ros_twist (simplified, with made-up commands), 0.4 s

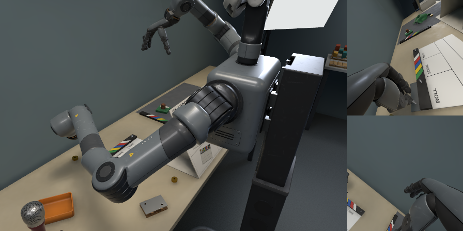R 458 -124 433, 0 0 -100, 100 0 0, 96, tips 17 -13 122, 29 106 123, 6 107 125, -18 107 121. L 565 191 61, -4 -5 -100, -33 94 -3, 2, tips 17 -37 124, 24 -57 125, 6 -54 124, -14 -42 56. Base. Camera -115 779 711, 41 -77 -49, -87 -49 4

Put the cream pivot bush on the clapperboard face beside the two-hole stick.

right_twist: {linear: {x: 0.000, y: 0.000, z: 0.000}, angular: {x: 0.00, y: 0.00, z: 0.00}}
right_gripper: {position: 0.096}
right_thumb: {thumb_x: 0.000, thumb_y: 0.000, thumb_z: 0.000}
right_index: {index_x: 0.000, index_y: 0.000, index_z: 0.000}
right_middle: {middle_x: 0.000, middle_y: 0.000, middle_z: 0.000}
right_ring: {ring_x: 0.000, ring_y: 0.000, ring_z: 0.000}
left_twist: {linear: {x: 0.000, y: 0.000, z: -0.023}, angular: {x: 0.01, y: -0.01, z: -0.09}}
left_gripper: {position: 0.000}
left_thumb: {thumb_x: 0.000, thumb_y: 0.000, thumb_z: 0.000}
left_index: {index_x: 0.000, index_y: 0.000, index_z: 0.000}
left_middle: {middle_x: 0.000, middle_y: 0.000, middle_z: 0.000}
left_ring: {ring_x: 0.000, ring_y: 0.000, ring_z: 0.000}
cmd_vel: {linear: {x: 0.000, y: 0.000}, angular: {z: 0.000}}
